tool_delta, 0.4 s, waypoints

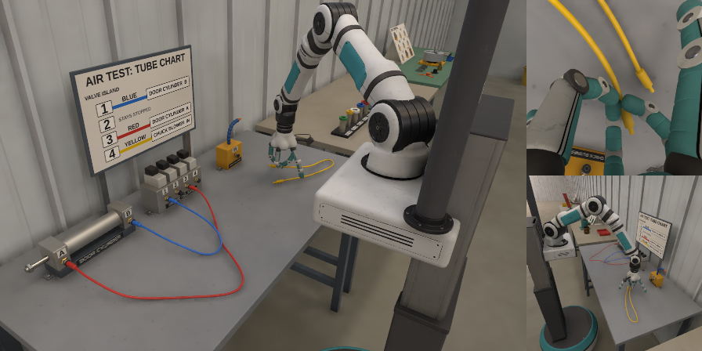R 95 719 1368, 0 100 0, -89 0 -46, 1, tips 0 -5 134, 91 -30 144, 11 11 132, -4 4 135, -98 -32 141. Base. Camera 771, 1 49 87, 100 -3 0

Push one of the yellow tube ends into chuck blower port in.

R467534499500500557503t500519480i497501501m488488486r514483481l500500500 B500500500
